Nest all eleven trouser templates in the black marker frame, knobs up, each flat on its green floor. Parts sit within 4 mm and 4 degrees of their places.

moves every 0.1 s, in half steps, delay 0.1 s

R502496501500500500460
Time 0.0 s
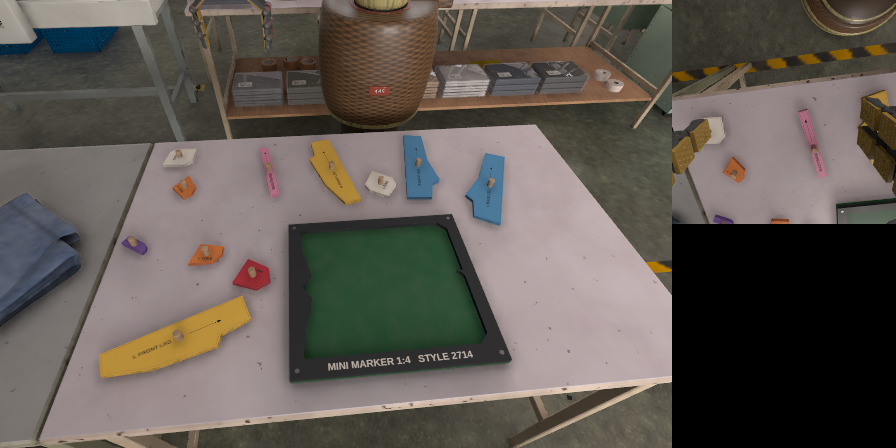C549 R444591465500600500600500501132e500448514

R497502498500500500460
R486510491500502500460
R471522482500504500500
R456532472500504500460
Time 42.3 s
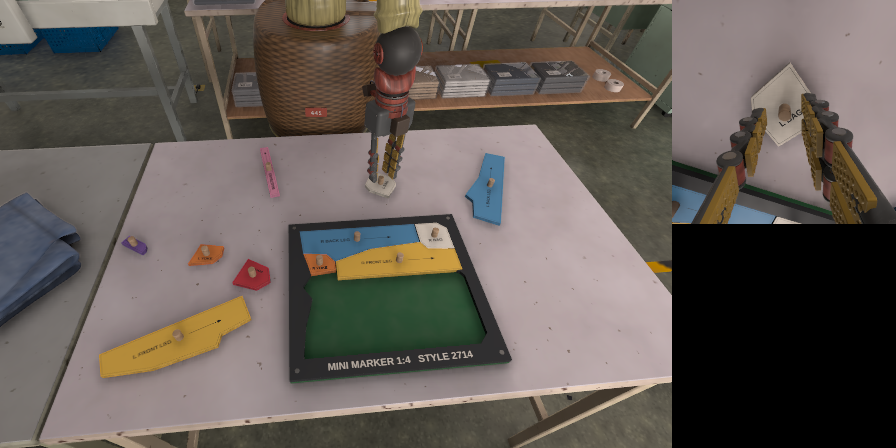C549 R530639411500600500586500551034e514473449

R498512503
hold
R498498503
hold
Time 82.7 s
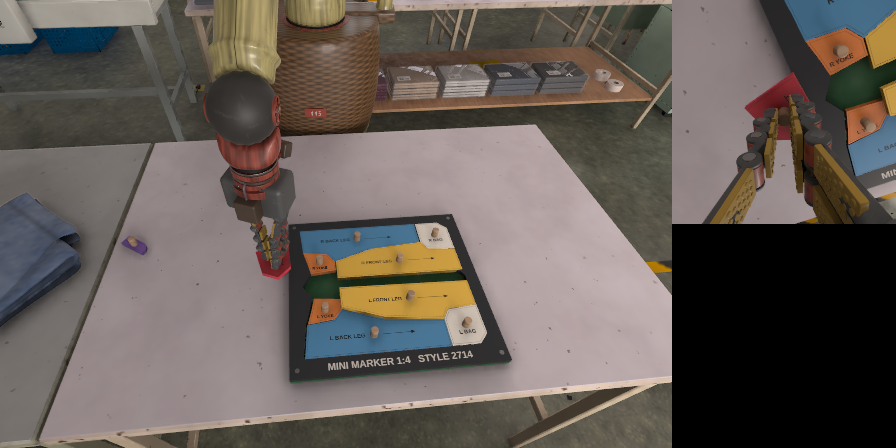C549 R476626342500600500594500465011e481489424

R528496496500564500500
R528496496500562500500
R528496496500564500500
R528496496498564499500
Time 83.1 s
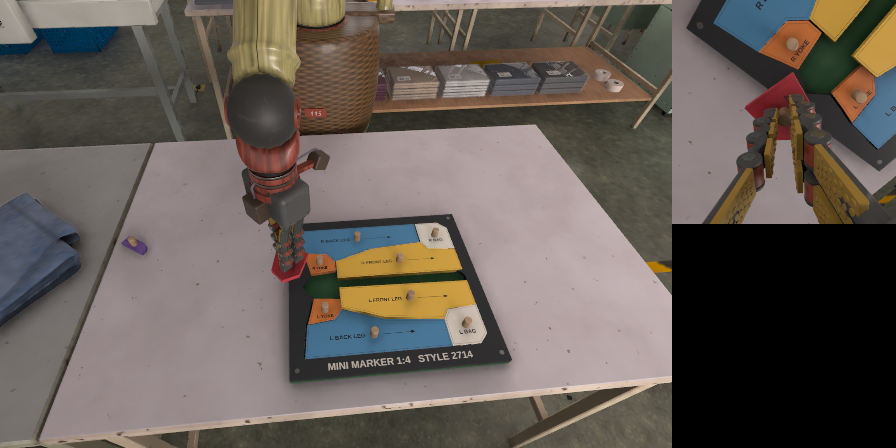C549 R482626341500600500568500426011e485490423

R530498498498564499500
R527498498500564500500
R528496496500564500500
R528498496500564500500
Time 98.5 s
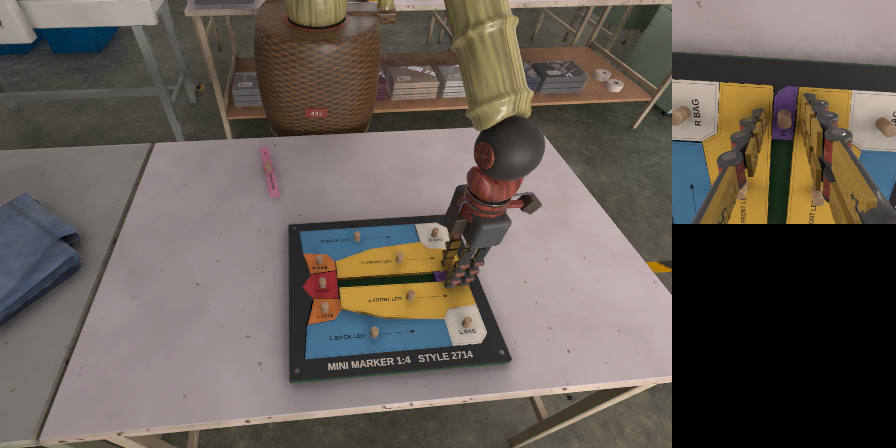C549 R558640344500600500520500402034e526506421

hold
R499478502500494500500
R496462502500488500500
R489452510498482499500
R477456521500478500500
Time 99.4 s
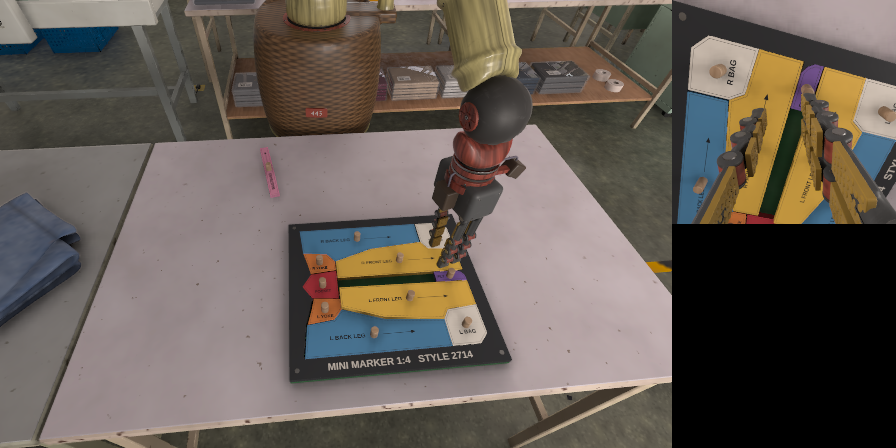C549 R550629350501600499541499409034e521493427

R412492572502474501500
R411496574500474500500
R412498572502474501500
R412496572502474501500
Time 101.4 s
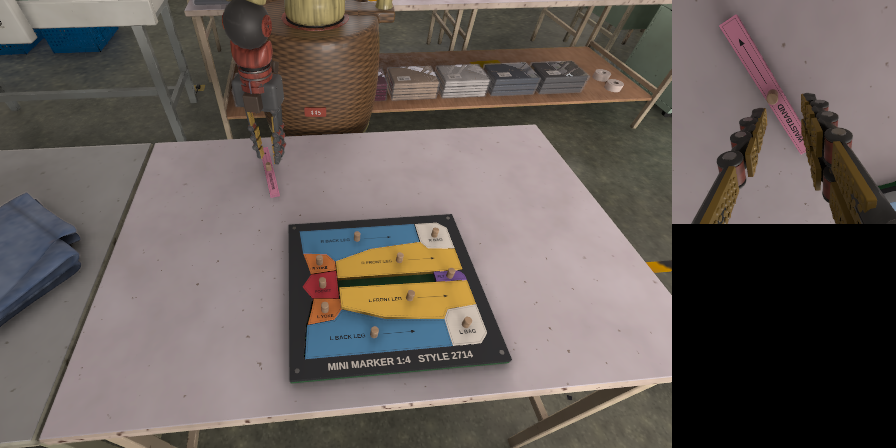C549 R461632421501600499598499482034e471466457

R494508506502494501500
hold
hold
hold
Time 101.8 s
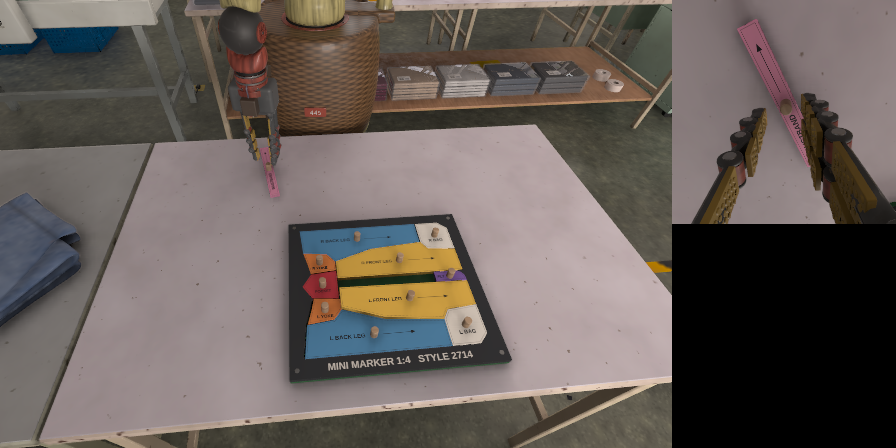C549 R459635423500600500599500488034e469467456

hold
hold
R502498501
hold
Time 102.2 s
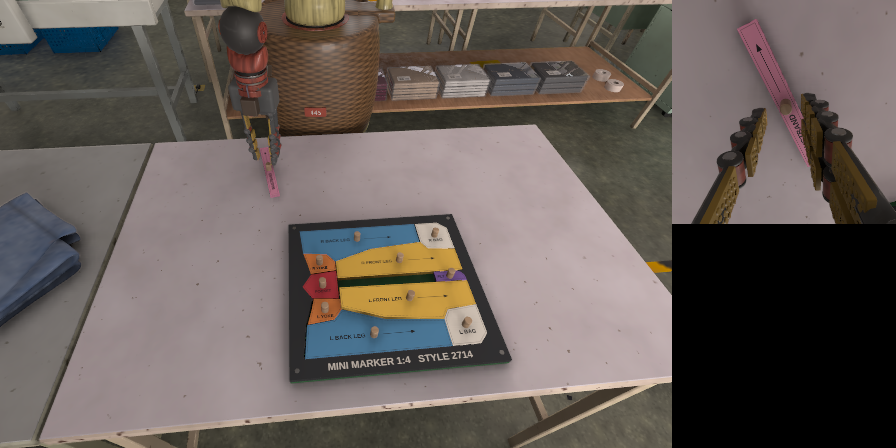C549 R459635423500600500599500488034e469467456

hold
hold
R500506500
R501518498
R502524497
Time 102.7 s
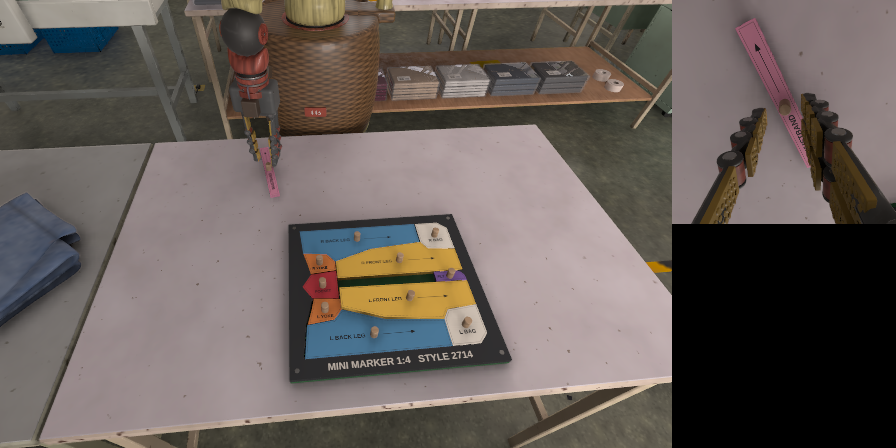C549 R460636423500600500599500487034e469468455

R503524499500500500466
R501518503
R501512503
hold
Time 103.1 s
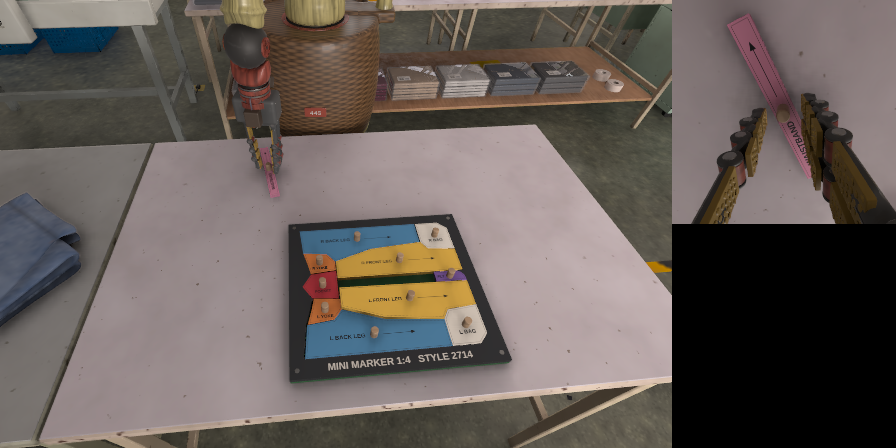C549 R460641422500600500599500488034e469472451

hold
hold
hold
hold
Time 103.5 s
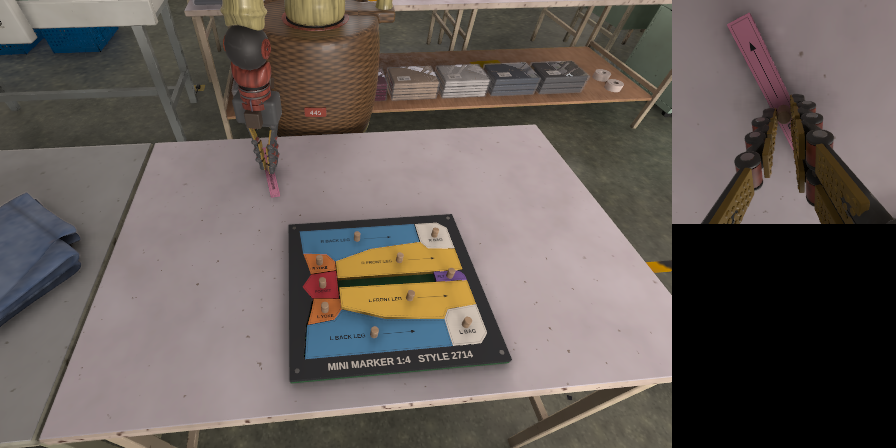C549 R460642422500600500599500487013e469473451

hold
R499480502
R500460500
R506446494500506500500
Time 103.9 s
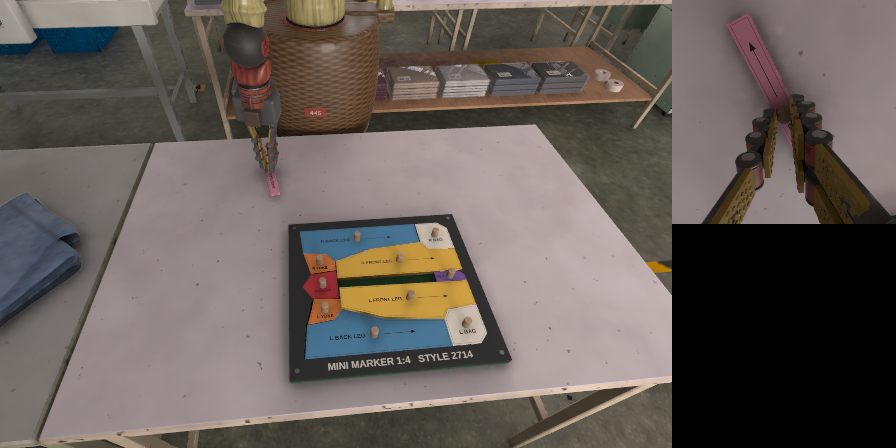C549 R460639422500600500599500487012e469472452

R515442488500516500500
R525448471500526500500
R534458457500534500500
R544472445500536500500
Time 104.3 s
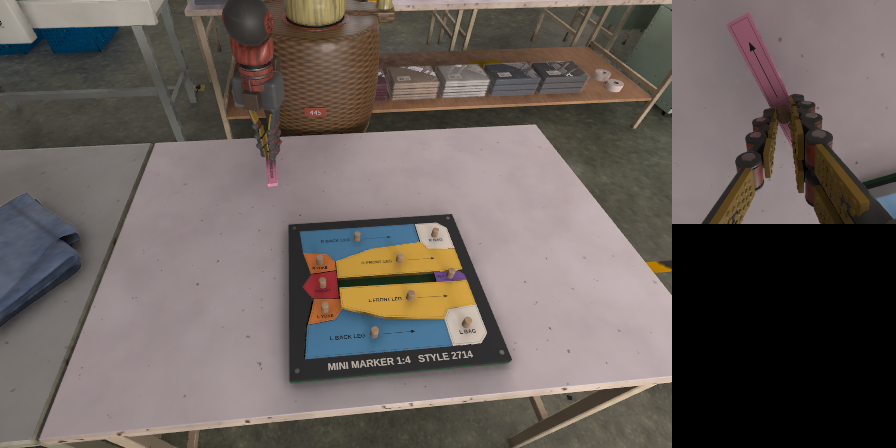C549 R464628417499600500596500473012e473464458

R552482436500538500500
R556490434499538497500
R557494432498538499500
R556496434498538499500
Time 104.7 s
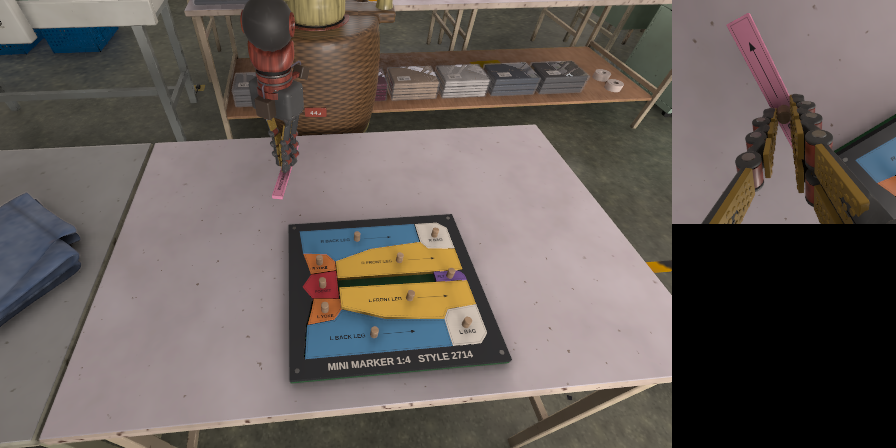C549 R475625403499600500585501448012e480464454

R556498434498538499500
R557498432497538498500
R556498434498538499500
R554496433498538499500
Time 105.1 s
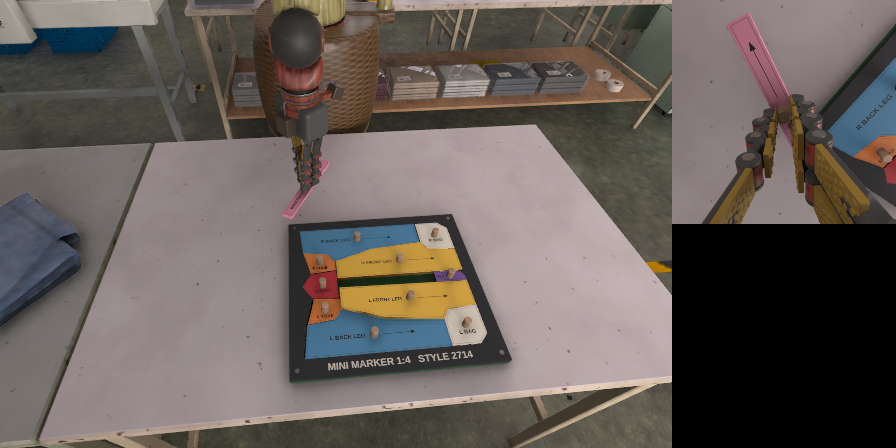C549 R488626389499600500567501426012e487468447

R554496433499538497500
R554496433499538497500
R554496433498538499500
R554496433497538501500
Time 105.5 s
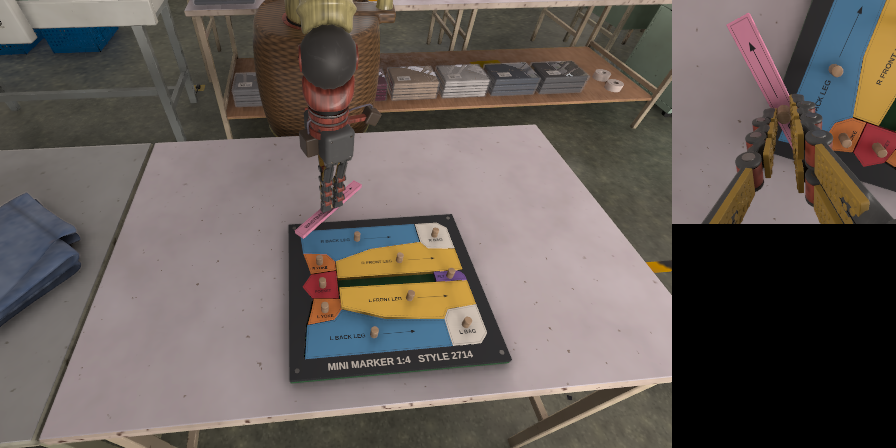C549 R499625375500600501546501411012e494474439

R554496433498538499500
R554496433497538498500
R554498433497538498500
R554498433498536499500
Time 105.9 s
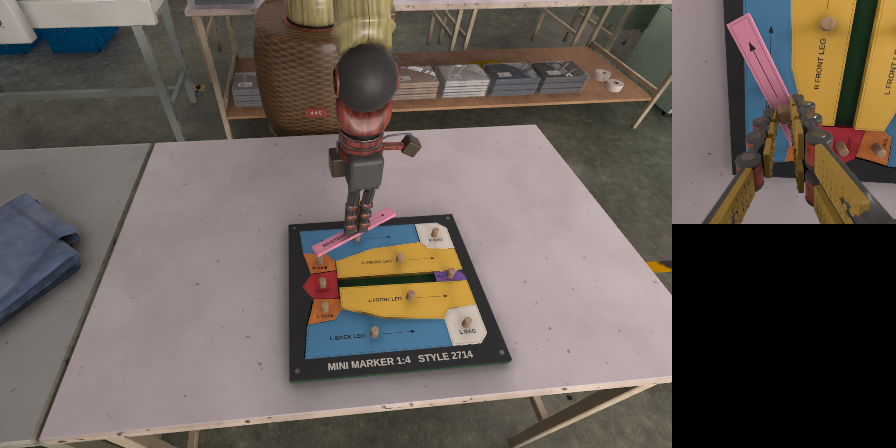C549 R511625360500600500519500402012e500480432

R553502434498536499500
R546508442498538499500
R538516455498538499500
R524524470498532499500
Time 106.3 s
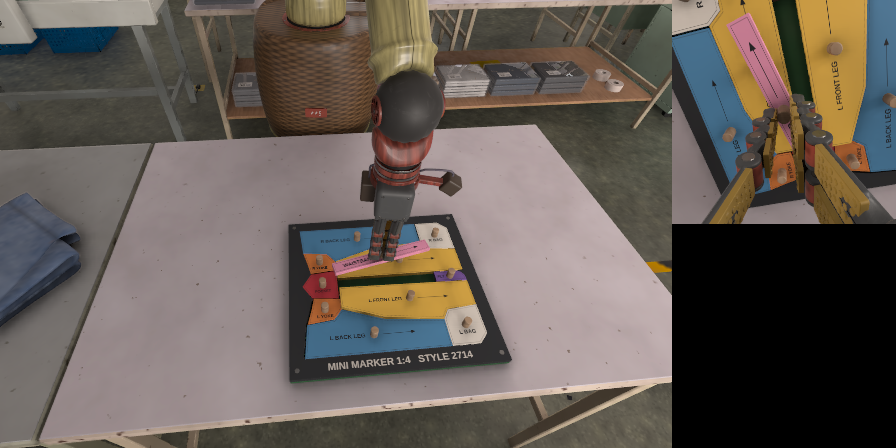C549 R524627345500600501488501401012e506490425

R514528481498526499500
R507528493498518499500
R503522499497510501500
R499512502
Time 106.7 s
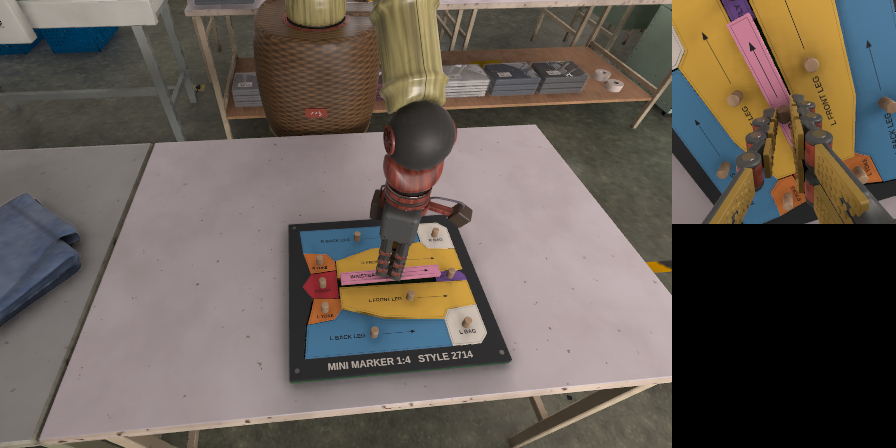C549 R527634341500600500471500404012e509497421

hold
hold
R498496503
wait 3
R496496502
hold
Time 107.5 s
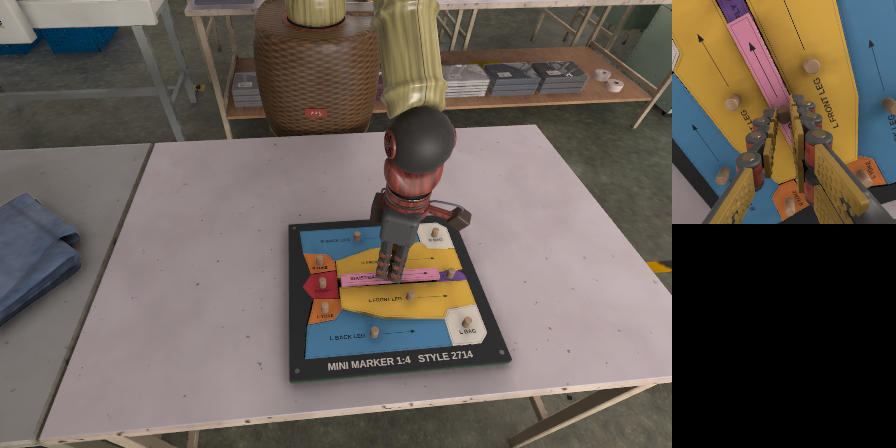C549 R528635341500600499470499405012e509498421

hold
R498494503
hold
R498498503
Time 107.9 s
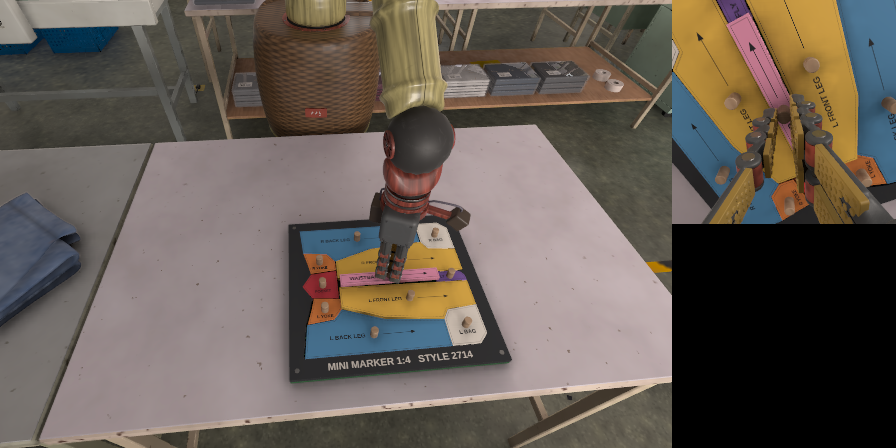C549 R527635341500600500470499405012e509498421

R497504505
R497506505498500499500
R498508503
R497506501
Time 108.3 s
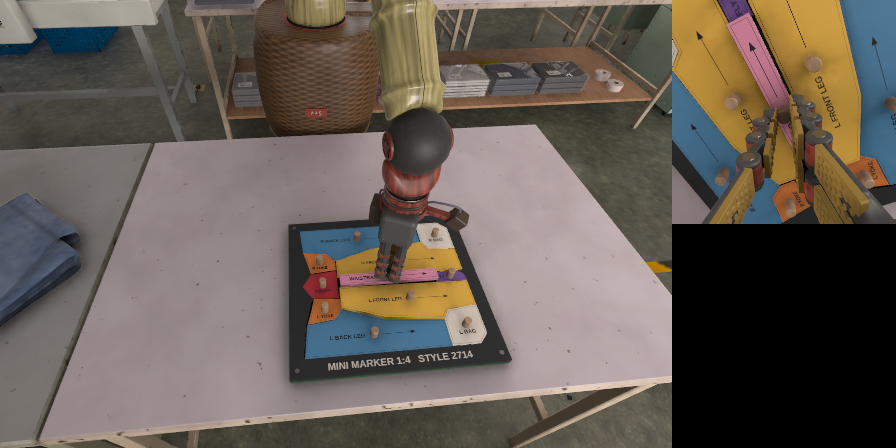C549 R527637341500600499470499405012e509499421

R497506501
R499506502
R498508503
R499506502499500502522
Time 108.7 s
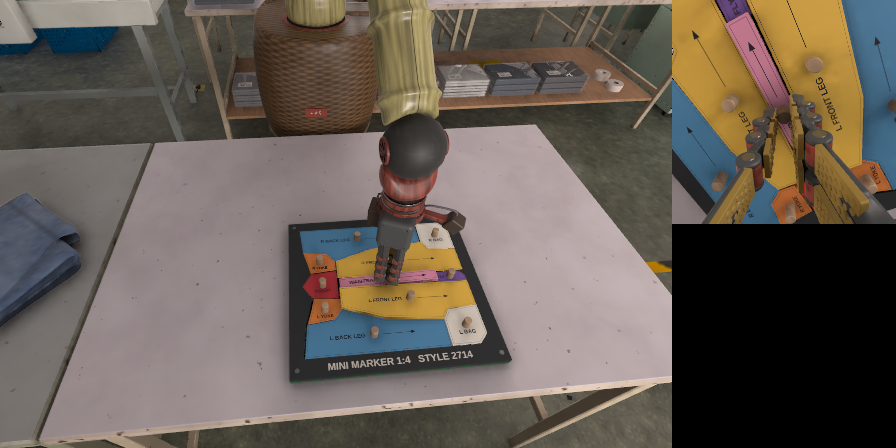C549 R527638341501600499470499405012e509500420

R499496502500500500500
hold
hold
hold
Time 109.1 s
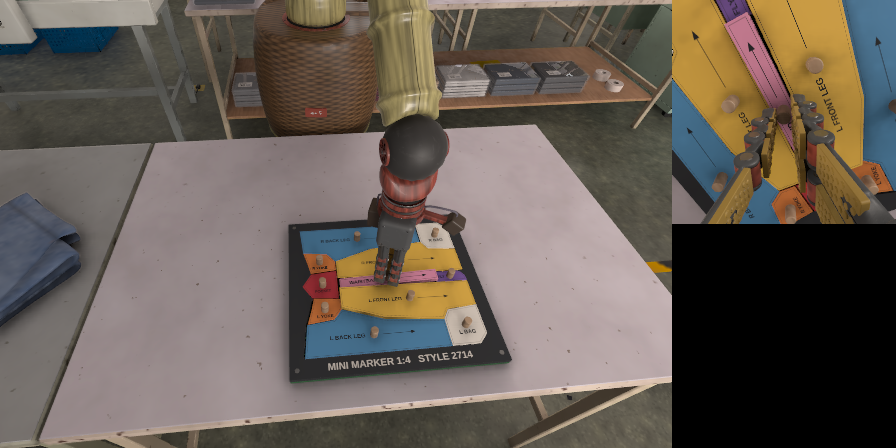C549 R527639341501600499470500405017e509500420

hold
hold
R500498504500500496466
R502498504503500492500
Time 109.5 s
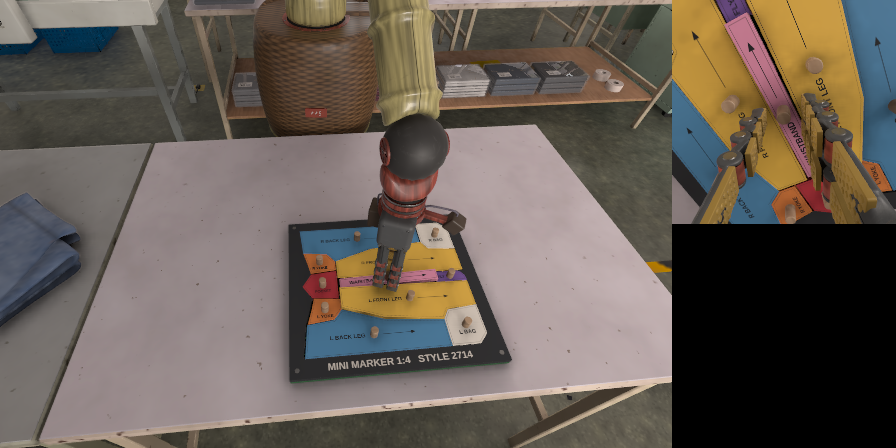C549 R527638341500600499470499405034e509500420

R501496503503500492500
hold
hold
hold
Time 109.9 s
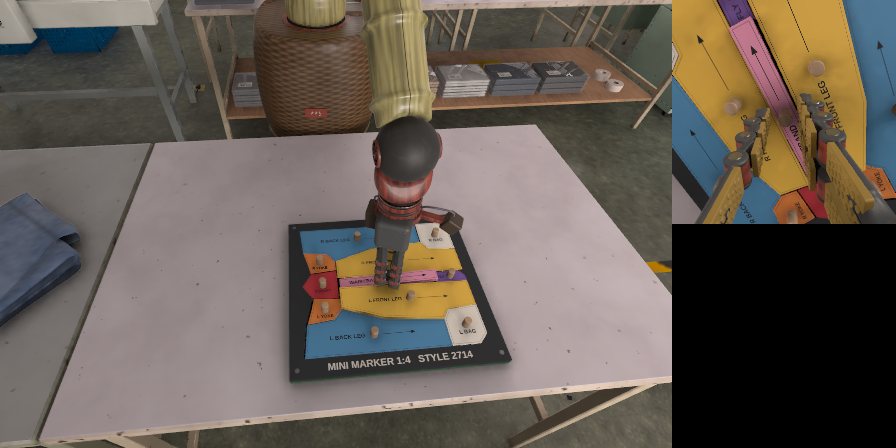C549 R528638341505600501470502405023e508500419

hold
hold
hold
hold
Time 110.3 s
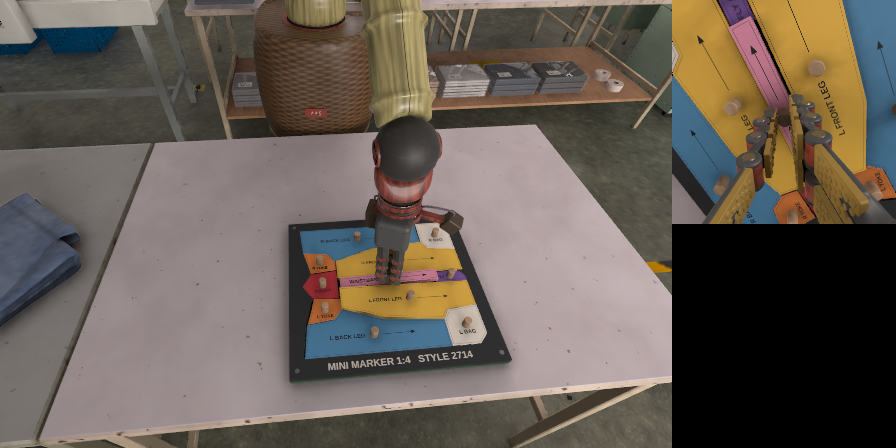C549 R528638341505600501470502405011e508500419

R497496501
R493496500497500501500
R491498499
R494500501498500503500
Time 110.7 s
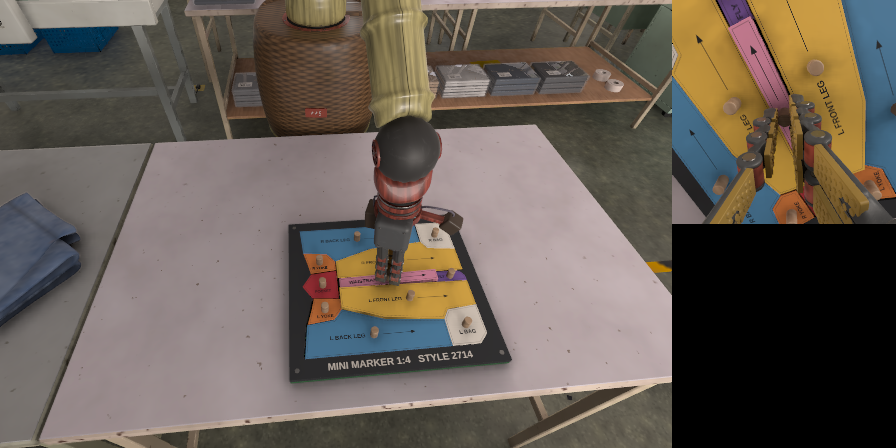C549 R527638341505600500470501405011e507500420

R499502502500500504500
R501502503500500507500
R501502503500500504524
hold
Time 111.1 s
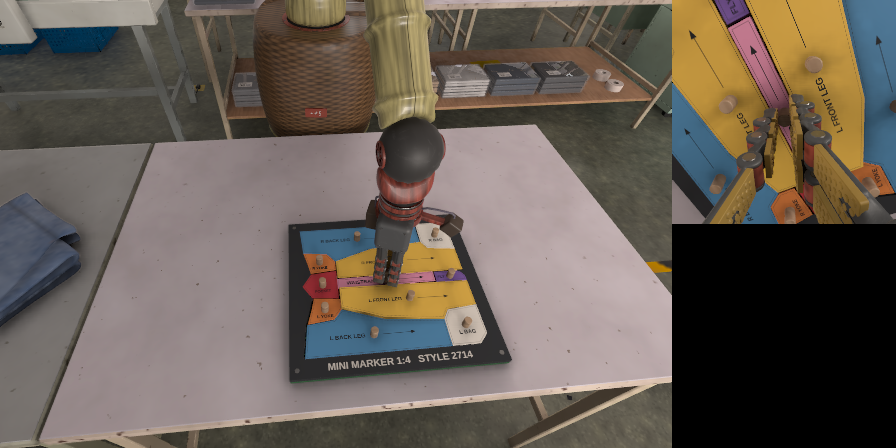C549 R527639341501600500470500405011e509501419

hold
R499498502500500500500
hold
hold
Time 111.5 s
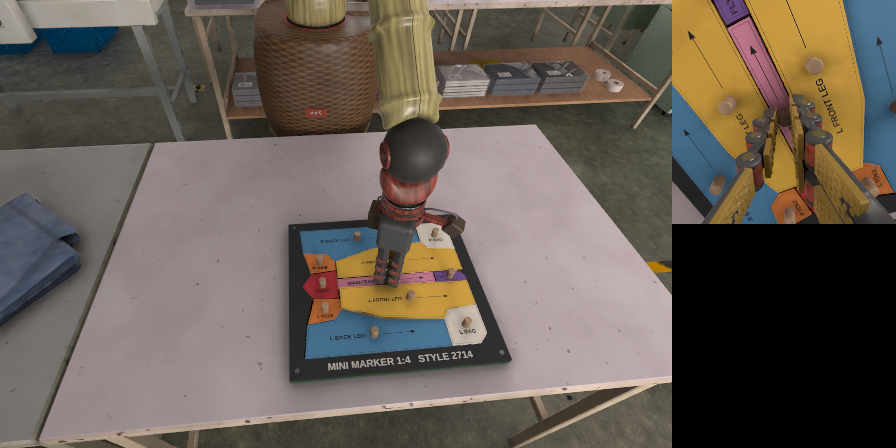C549 R527640341500600499470499405014e509501419

hold
hold
hold
hold
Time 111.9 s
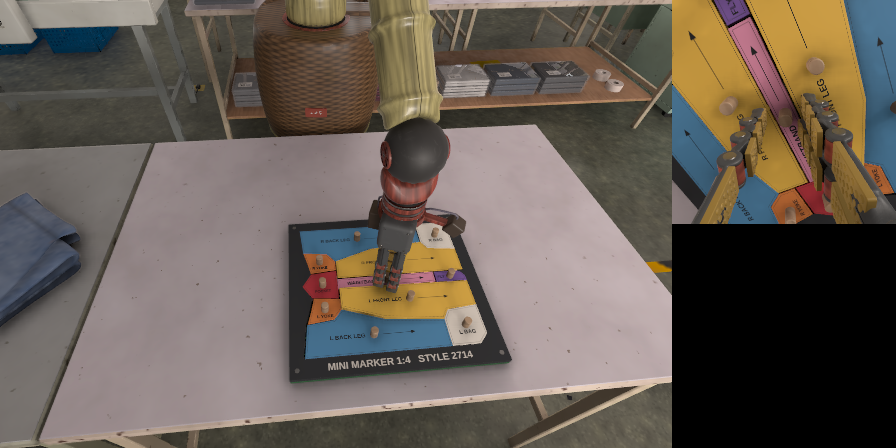C549 R527640341500600499470499405034e509501419

hold
hold
R498482503
R496464502
R490452496
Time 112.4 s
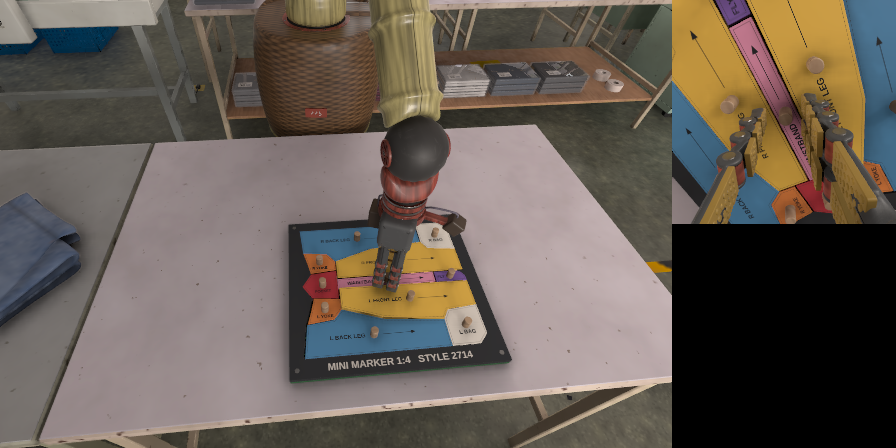C549 R527638341500600499470499405035e509501420

R478456493
R463466484
R449476475
R435486468
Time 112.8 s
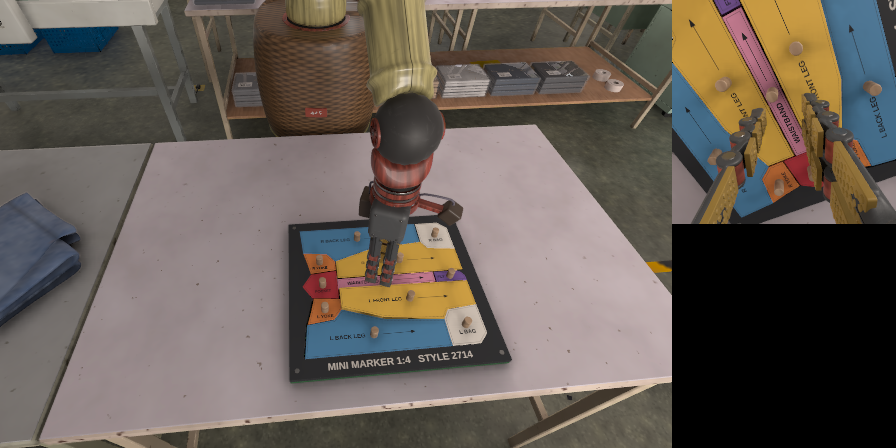C549 R521630338500600499470499405035e506496421

R425492462
R422498463
R429504467
R443506474
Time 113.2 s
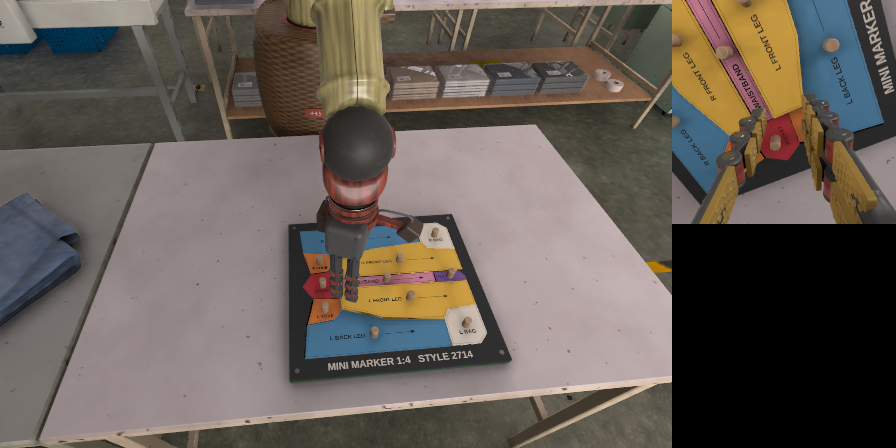C549 R506629330500600500470500405035e498499417

R458510481
R474510488
R484506495
R493502500
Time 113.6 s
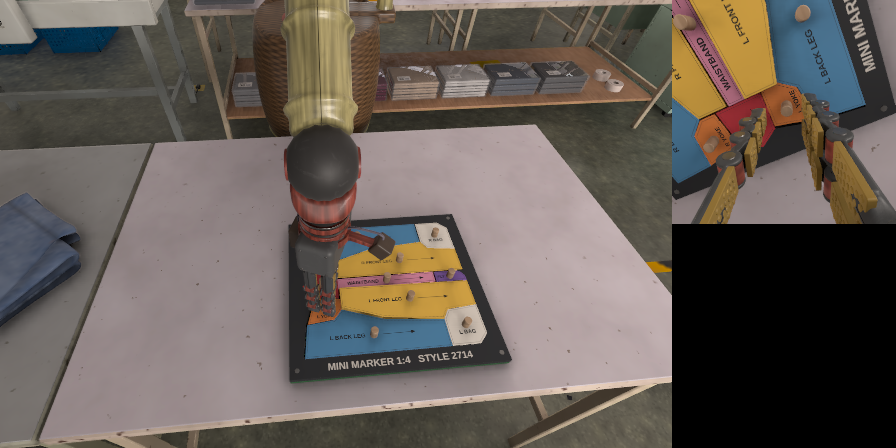C549 R498632326500600500470500405035e493504414

hold
hold
R499506502
R499516502
R498524503
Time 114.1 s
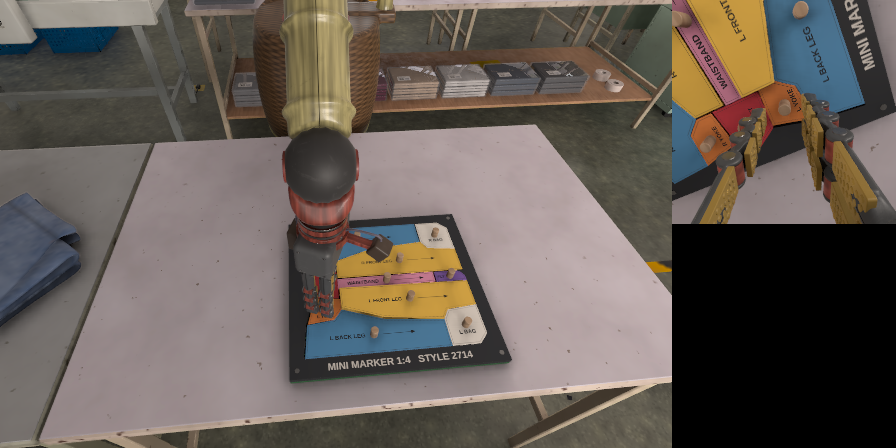C549 R498633325500600499470499405035e493505414

R497524501500500500465
R498520503
R498510503
hold
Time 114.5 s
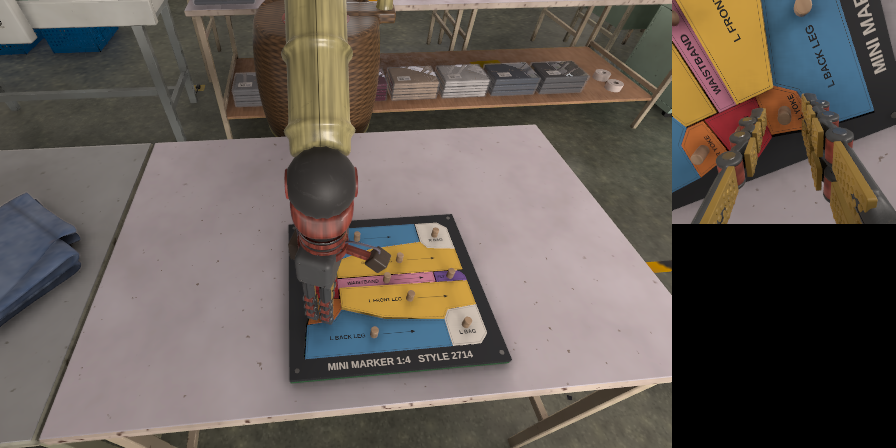C549 R498639325500600500470500405035e493509412

R498498503
hold
hold
hold
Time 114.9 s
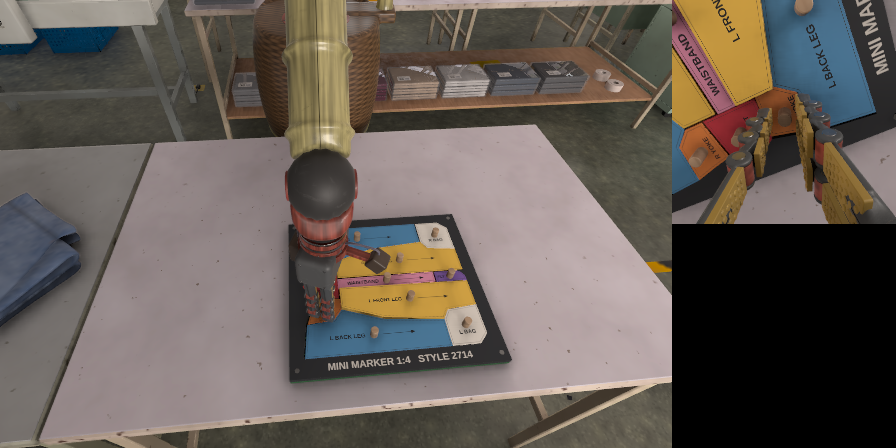C549 R498640325500600500470500405019e493510412

hold
hold
R498496503
R496496502500502500500
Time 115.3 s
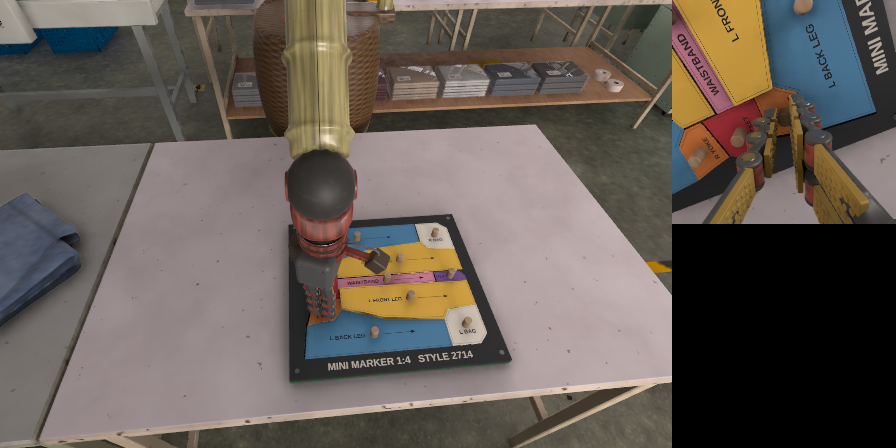C549 R498640325500600500470500405011e493510412

R494496501
R494496501500500500524
hold
R496496502
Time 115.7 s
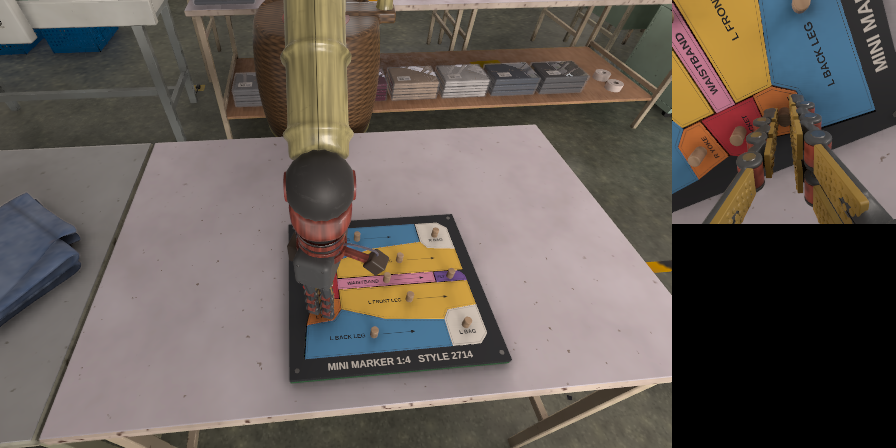C549 R497640325500600500470500405011e493510412

hold
hold
hold
hold
